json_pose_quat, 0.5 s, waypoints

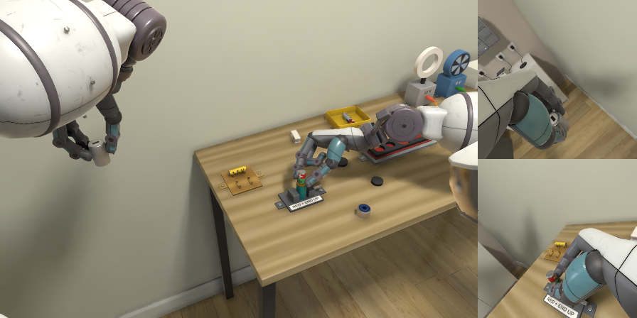R 660 -118 70, -21 79 -58, 97 24 -2, 4, tips 22 40 153, 24 75 155, 9 56 79. L 761 302 262, 0 1 -100, -29 -96 0, 20, tips 21 -37 153, 34 -76 155, 9 -78 154. Base. Camera 152 292 643, 71 -33 -62, -46 -88 -6
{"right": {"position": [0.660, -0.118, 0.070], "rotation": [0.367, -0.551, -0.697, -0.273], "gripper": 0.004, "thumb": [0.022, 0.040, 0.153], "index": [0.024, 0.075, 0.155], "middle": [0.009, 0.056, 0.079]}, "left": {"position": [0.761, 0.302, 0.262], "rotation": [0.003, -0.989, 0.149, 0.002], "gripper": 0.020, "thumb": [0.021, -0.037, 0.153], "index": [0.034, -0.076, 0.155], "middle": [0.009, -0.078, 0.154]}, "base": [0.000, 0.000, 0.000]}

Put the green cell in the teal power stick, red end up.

{"right": {"position": [0.660, -0.118, 0.069], "gripper": 0.018, "thumb": [0.021, 0.030, 0.152], "index": [0.022, 0.086, 0.154], "middle": [0.009, 0.056, 0.081]}, "left": {"position": [0.761, 0.302, 0.263], "rotation": [0.001, -0.988, 0.153, 0.001], "gripper": 0.005, "thumb": [0.023, -0.051, 0.149], "index": [0.032, -0.067, 0.151], "middle": [0.009, -0.071, 0.151]}}
